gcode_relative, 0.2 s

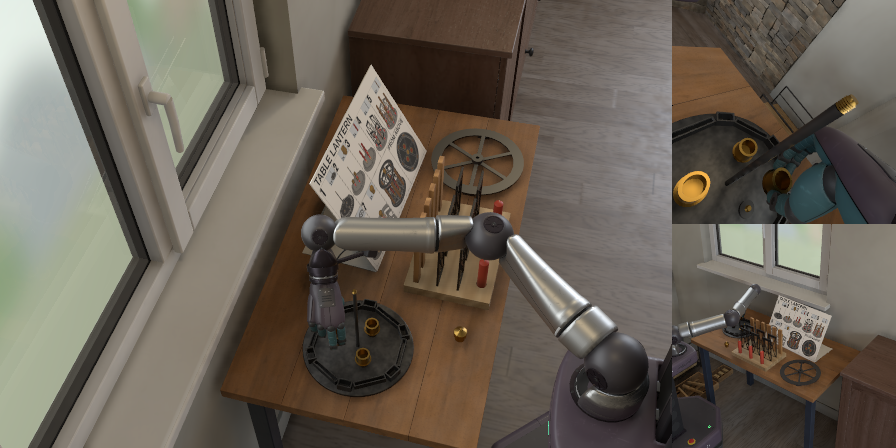R 621 -8 84, 0 2 -100, -34 94 1, 23, tips 16 25 124, 23 63 126, 6 64 125, -10 43 56, -22 42 51. Base. Camera 280 919 1631, 21 -61 -77, -96 -27 -5

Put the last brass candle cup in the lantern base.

G91 G1 X2.7 Y-11.7 Z-15.5 A-0.1 B0.2 C0.6 S8.1
